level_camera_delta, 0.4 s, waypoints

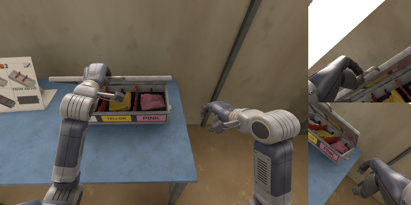R 209 433 324, -11 98 19, -17 -21 96, 46, tips 15 16 124, 24 77 125, 6 78 125, -10 40 66, -22 39 60. L -193 335 480, -1 69 72, 1 72 -69, 3, tips 15 -36 125, 22 -54 125, 5 -55 124, -10 -43 56, -22 -42 51. Base. Head 0 45. Camera 616, 0 71 70, 100 0 0

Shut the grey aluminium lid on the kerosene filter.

R500500499500500500499t500501500i500500500m500500500r500500500l500500500 L500539464498500500497t503471488i498513495m500509496r500500499l500500500 B500500500
